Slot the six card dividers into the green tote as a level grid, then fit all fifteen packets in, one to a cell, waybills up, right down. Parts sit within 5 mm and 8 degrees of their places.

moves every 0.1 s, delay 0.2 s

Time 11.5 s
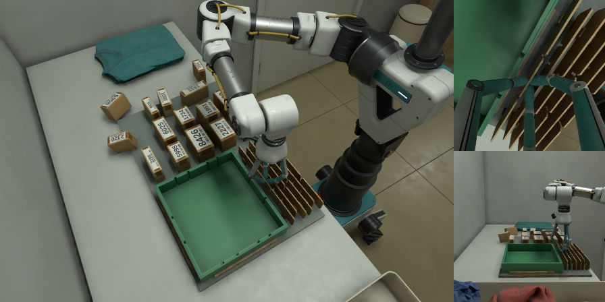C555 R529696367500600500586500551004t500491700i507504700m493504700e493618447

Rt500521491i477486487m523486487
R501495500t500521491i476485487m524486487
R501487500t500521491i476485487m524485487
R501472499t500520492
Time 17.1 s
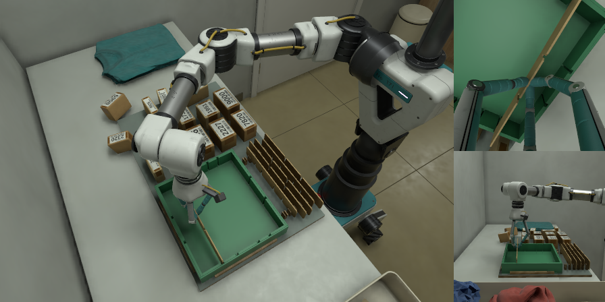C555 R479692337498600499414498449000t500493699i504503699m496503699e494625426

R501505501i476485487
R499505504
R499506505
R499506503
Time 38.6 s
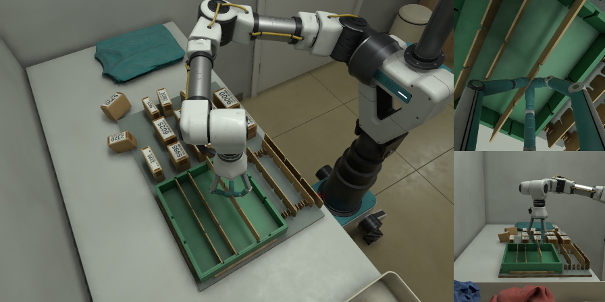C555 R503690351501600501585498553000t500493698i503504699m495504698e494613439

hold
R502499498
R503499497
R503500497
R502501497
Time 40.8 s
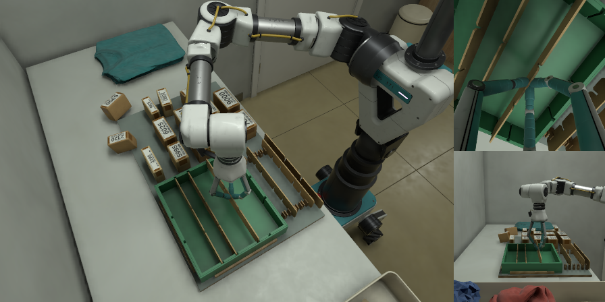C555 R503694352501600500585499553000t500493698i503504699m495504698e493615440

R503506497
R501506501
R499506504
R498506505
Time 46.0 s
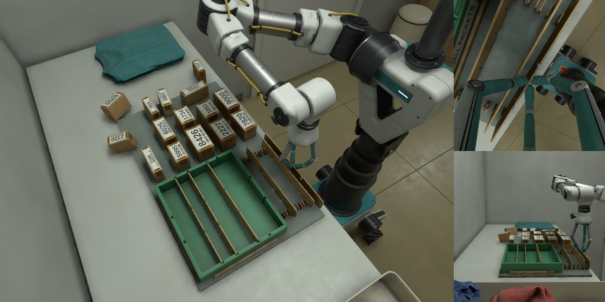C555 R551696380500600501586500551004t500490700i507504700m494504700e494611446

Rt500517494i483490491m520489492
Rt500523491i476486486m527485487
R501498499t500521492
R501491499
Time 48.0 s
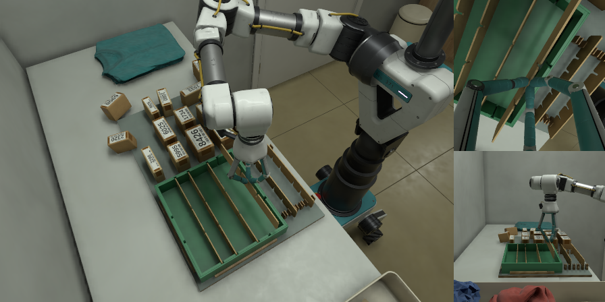C555 R513683358501600501586498551000t500493698i504503699m496503699e494610444

hold
hold
hold
R501499500500501499500
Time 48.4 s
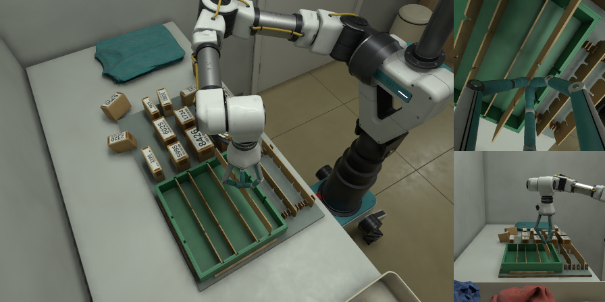C555 R511685356501600501586499551000t500493698i504503699m496503699e494610443

R501501500500502497500
R500503500
R501506500
R501507500
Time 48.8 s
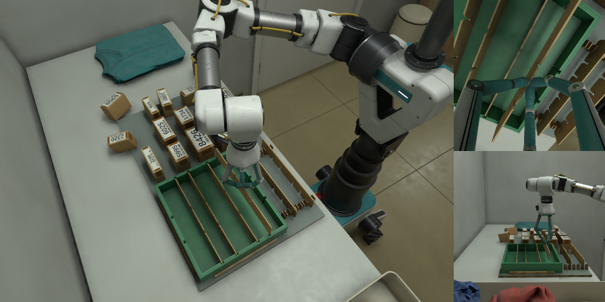C555 R511685356502600501586498550000t500493698i504503699m496503699e494610443

R502508500
R501507500
R501506500
R501504500
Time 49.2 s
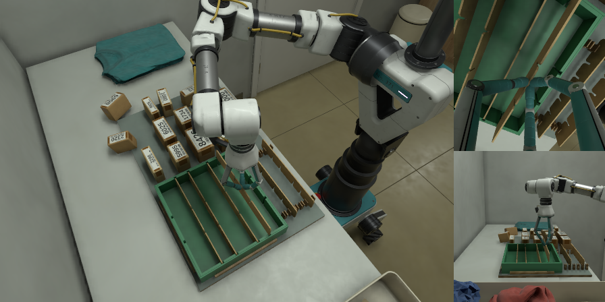C555 R511688356503600501587497550000t500493698i504503699m496503699e494612443

hold
hold
hold
hold
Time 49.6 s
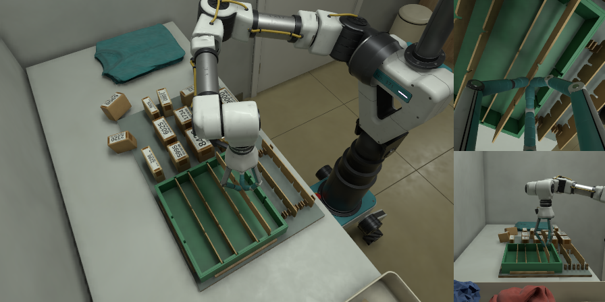C555 R511689356503600501587497550000t500493698i504503699m496503699e494613443

R501501501
R500502502
R500504503
R500505502
R502507499
R503507496m525485487
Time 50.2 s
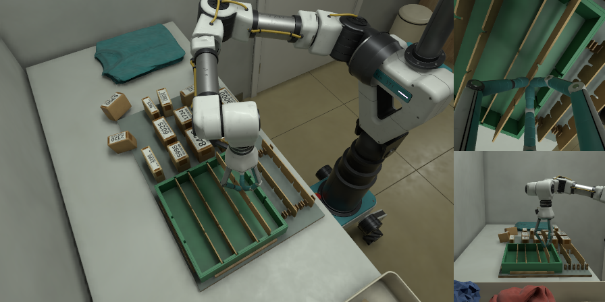C555 R511690356503600500587497550000t500493698i503503699m496503699e494613444

R503507496
R503506497
R501506501
R499506505
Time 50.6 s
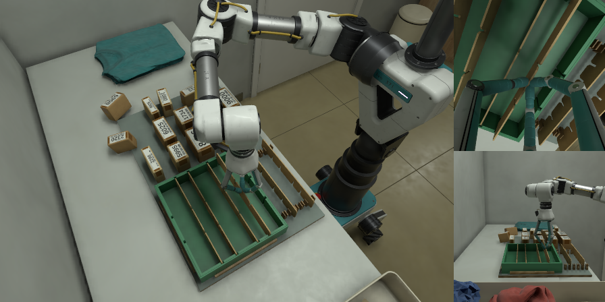C555 R511693356503600501587497550000t500493698i504503699m496503699e493614443

R499506505
R499505503
R501506499
R503507496
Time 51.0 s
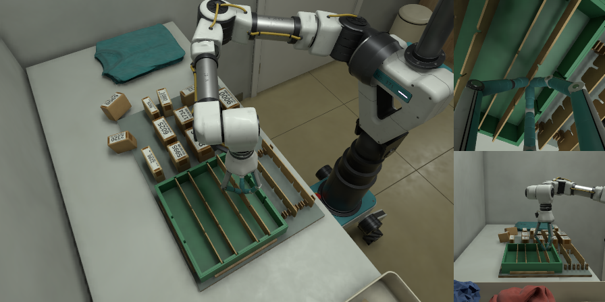C555 R511695356503600500587497550000t500493698i503503699m496503699e493615444

R503507496
R503506497
R502505499
R501505501
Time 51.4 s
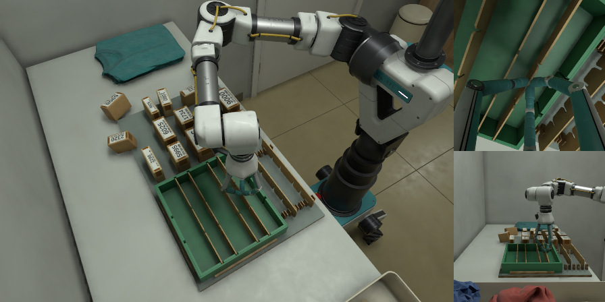C555 R511697356503600501587497550000t500493698i504503699m496503699e493616443

hold
hold
hold
Rt500515495i482489491m519488491
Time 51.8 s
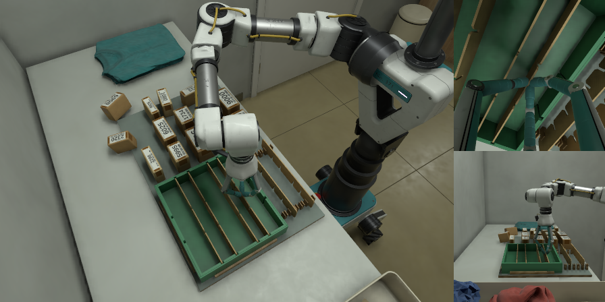C555 R511699356503600501587497550000t500493698i504503699m496503699e493617443

R501499500t500505498i494496497m506496497
Rt500499500i501500500m499500500
Rt500499500i501501500m499501500
R501499500t500499500i501501500m499501500
Rt500498500i502501500m498501500
Rt500497500i502501500m498501500
hold
Rt500499500i504501500m497501500
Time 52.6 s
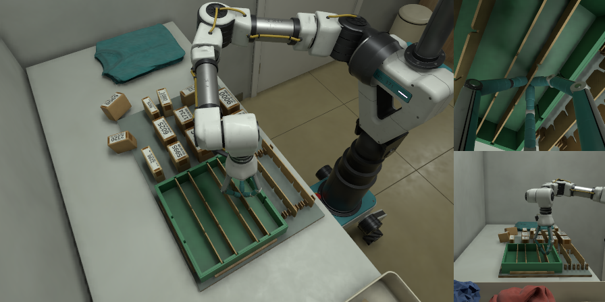C555 R511699356503600501587497550005t500489699i506505699m494505699e493617443

Rm497501500
Ri503501500m497501500
R501497500
R501493500t500499501
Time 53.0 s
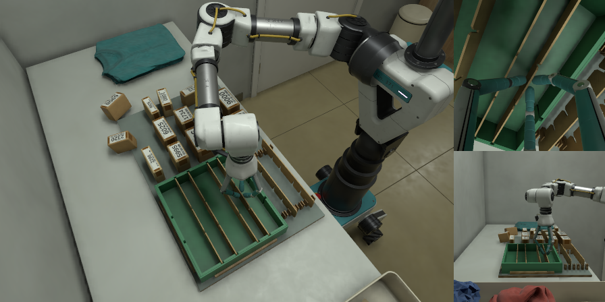C555 R511699356503600501587497550012t500488699i510506699m490507699e493617443

R501481500
R502471500
R507469502
R515476506
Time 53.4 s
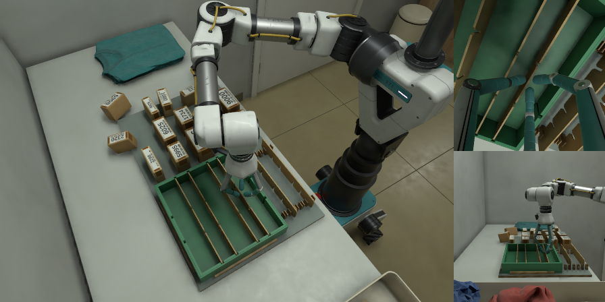C555 R511695356503600501587497550013t500487700i511507700m489507699e493616443

R528485514500499501500
R541493522500499502500e502491512
R549497527
R552501528500499502500
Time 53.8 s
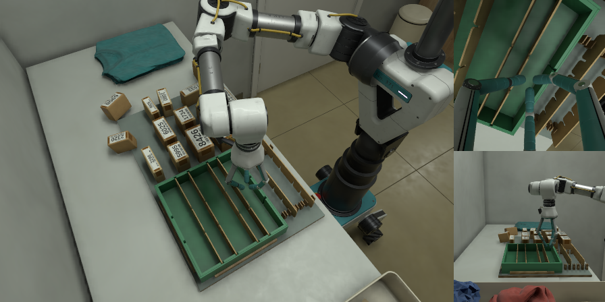C555 R516689359503600500586498550013t500487700i511507700m489507699e494613445

R544505523
R532507517500499501500
R519505509
hold
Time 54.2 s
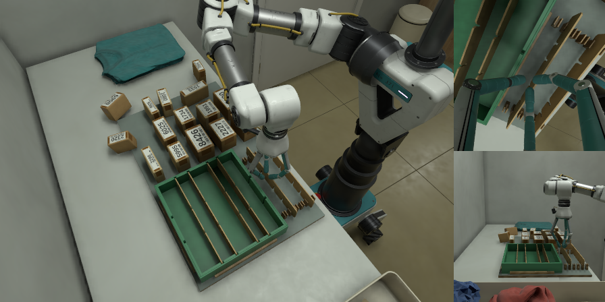C555 R531690368500600500586500551013t500487700i511507700m489507699e494610448

hold
R502500500
hold
hold
hold
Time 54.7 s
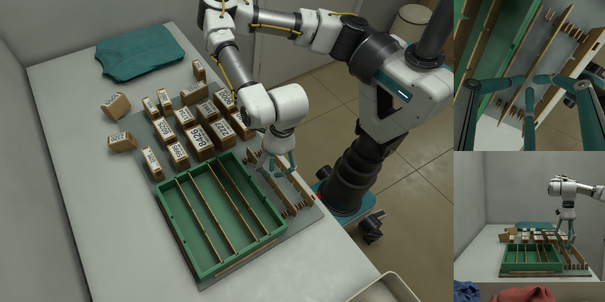C555 R533691369500600500586500551013t500487700i511507700m489507699e494611448

R501505500
R501510500
R501514500
R501514500
R501510500
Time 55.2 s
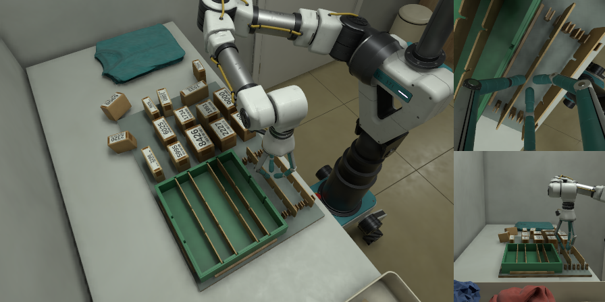C555 R533693369500600500586500551013t500487700i511507700m489507699e494612448

hold
hold
hold
hold
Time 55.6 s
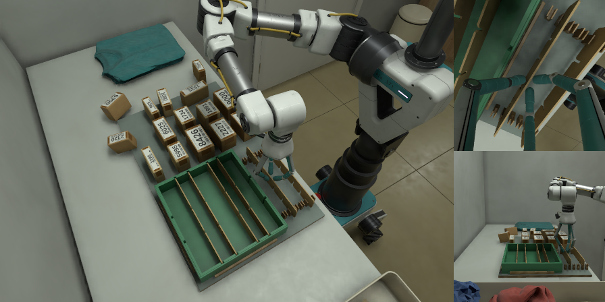C555 R533696369500600500586500551013t500487700i511507700m489507699e493614448

Rt500506500i496497500m503497501
hold
Rt500506500i496497500m504497500
Rt500501500i495497500m505497500
Rm502499499
Ri494497499
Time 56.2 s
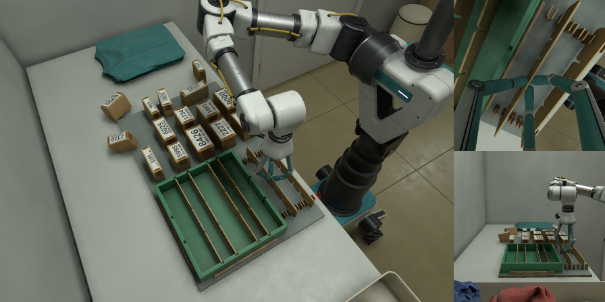C555 R533696369500600500586500551006t500491700i508505700m492505700e493614448

Rt500511496i492495496m509494496
Rt500518493i482489490m519489491
Rt500523490i475485486m526484486
Ri476484486
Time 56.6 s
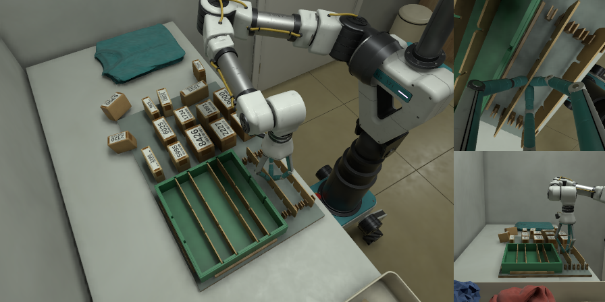C555 R533696369500600500586500551002t500491700i505504700m493504699e493614448

R502495500m524485487
R502486500i477485487
R501472500e503485506
R501456500
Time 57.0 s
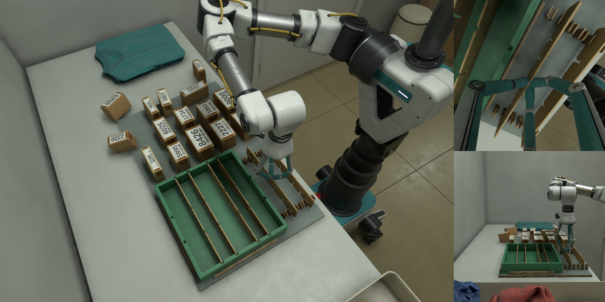C555 R533696369500600500586500551000t500493699i503504699m496504699e494613448

R501449499
R502453499500501500500
R494466497501509500500
R481480492501522500500
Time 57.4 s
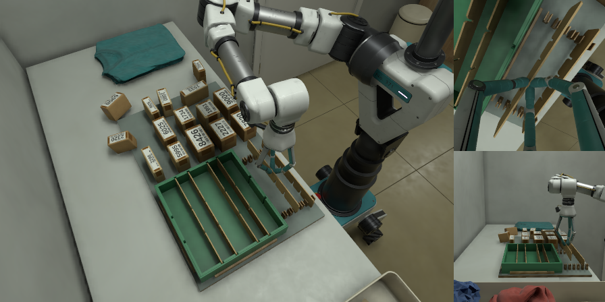C555 R533685369500600500586500551000t500494699i503504699m496504699e495608449

R463491485501539500500
R447497480500556500500e501496501
R436499476500567500500
R430499474500573501500
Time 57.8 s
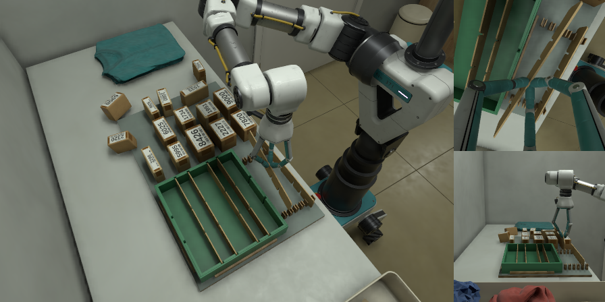C555 R528677367500600500594500534000t500494699i503504699m496504699e496604449

R429499474500573501500
R431499474500572502500
R441504478500562502500
R458512485499545502500
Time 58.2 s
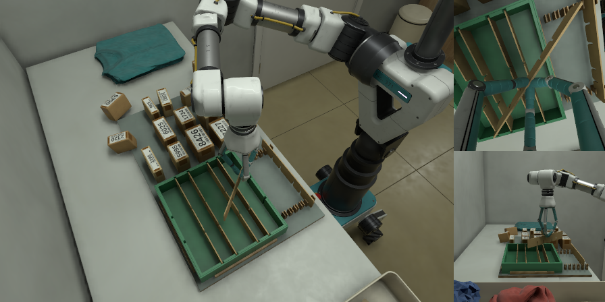C555 R507677359501600501592499460000t500494699i503504699m496504699e496603447

R476520491499527501500
R490522496499513501500e498507497
R497519498e498507498
hold
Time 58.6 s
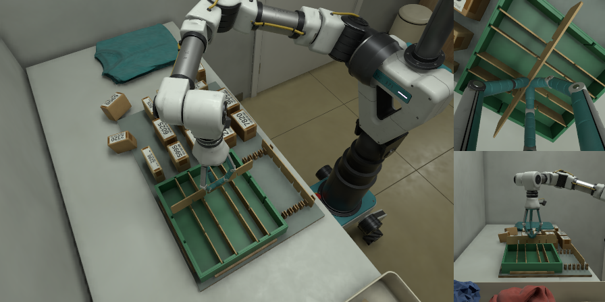C555 R491680353501600500555500416000t500494699i503504699m496504699e496604442

R502504500
hold
hold
hold
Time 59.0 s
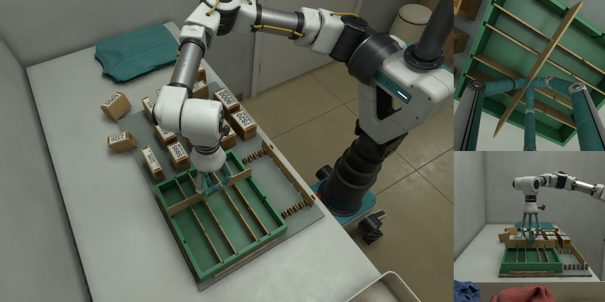C555 R489685353500600500551500414000t500494699i503504699m496504699e495606442

R501503499500499500500
R501507499
R501509499500498499500
R502509500
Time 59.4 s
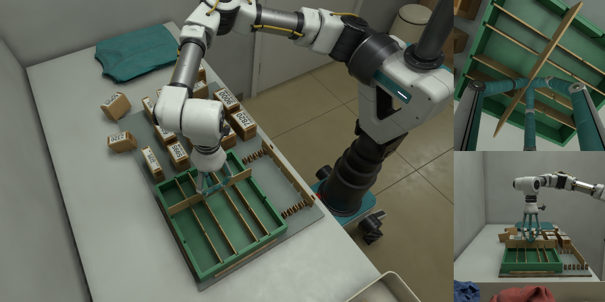C555 R489686353500600500552500414000t500494699i503504699m496504699e495606442

R502507500
R502506500
hold
R501502499
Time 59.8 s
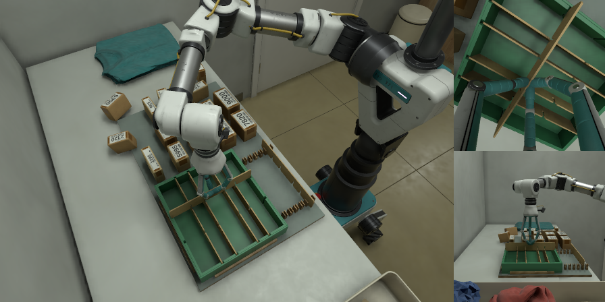C555 R490688353501600500553499415000t500494699i503504699m496504699e495607442

hold
hold
Rt500520492i477484487
hold
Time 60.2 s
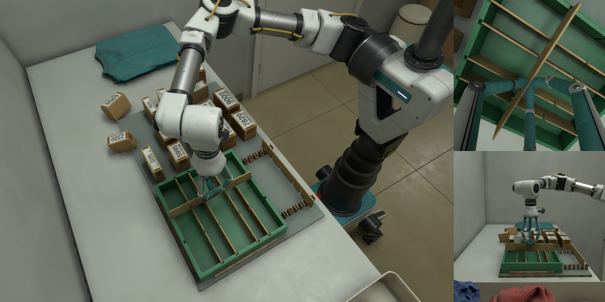C555 R490689353501600500553499415000t500494699i503504699m496504699e495608441

R502499500
R504499501
R504499502
R504500502
R503502501
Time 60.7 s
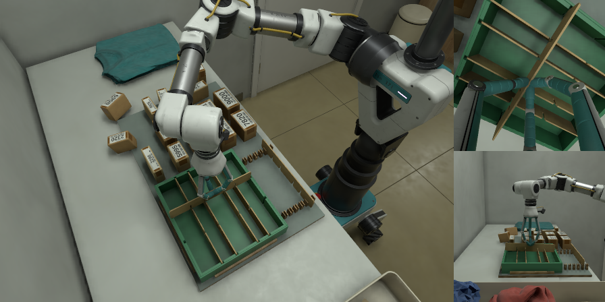C555 R490690353501600500553499415000t500494699i503504699m496504699e495608442

R502504500
R501505500
R500504499
R500503499
